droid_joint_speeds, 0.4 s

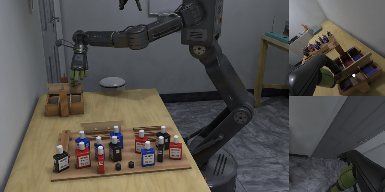R joints 116 10 -80 100 -99 100 -92, 424 52 386, 0 0 -100, 100 0 0, 96, tips 15 -12 123, 21 106 124, 4 106 125, -13 107 122, -28 104 102. L joints 65 60 -68 69 41 -104 124, 468 597 106, 6 12 -99, 48 -87 -7, 0, tips 16 -39 124, 24 -54 126, 7 -53 125, -10 -43 56, -22 -42 51. Torso joints 427. Base. Camera -342 1798 611, 34 -86 -37, -93 -36 0

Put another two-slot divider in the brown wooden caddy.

[0.00, 0.00, 0.00, 0.00, 0.00, 0.00, 0.00, 0.00, 0.000, 0.000, 0.000, 0.000, 0.000, 0.000, 0.000, 0.000, 0.000, 0.000, 0.000, 0.000, 0.000, 0.000, 0.000, 0.01, -0.08, -0.01, -0.17, 0.01, 0.02, -0.11, 1.00, 0.000, 0.000, 0.000, 0.000, 0.000, 0.000, 0.000, 0.000, 0.000, 0.000, 0.000, 0.000, 0.000, 0.000, 0.000, 0.000, 0.000, 0.000, 0.000]
